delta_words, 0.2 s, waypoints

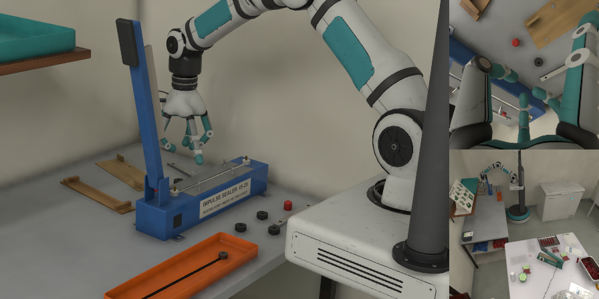R -71 588 1660, 0 100 0, 77 0 64, 33, tips 0 -29 133, 110 -36 132, 14 18 133, -13 17 133, -110 -36 132. Base. Camera 1498, 2 33 94, 100 -5 0

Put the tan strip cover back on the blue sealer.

R left 21 down 11 away 3 cw 2 close 8t500506500i504499496m497497500r502498500l497499498 B500500500
